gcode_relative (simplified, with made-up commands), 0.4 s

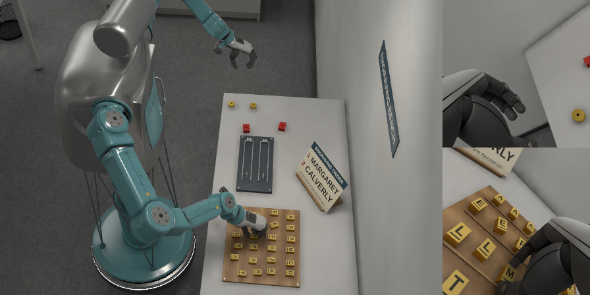R 491 -295 827, 3 0 -100, 100 -1 3, 11, tips 15 27 124, 16 63 125, 6 43 71. L 407 369 979, 0 -1 -100, -97 -24 0, 35, tips 15 -22 124, 24 -72 125, 6 -72 125. Base. Camera 458 -1265 2446, -5 64 -77, 100 8 0

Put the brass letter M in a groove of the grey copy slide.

T1 G91 G1 X2.7 Y48.4 Z29.0 A0.0 B0.0 C0.0 S0.0
T1 M100 (thumb) 0.1 1.4 -0.2
T1 M100 (index) 0.2 -1.8 -0.4
T1 M100 (middle) 0.1 0.2 -3.8
T2 G91 G1 X0.0 Y0.0 Z0.0 A0.0 B0.0 C0.0 S35.9
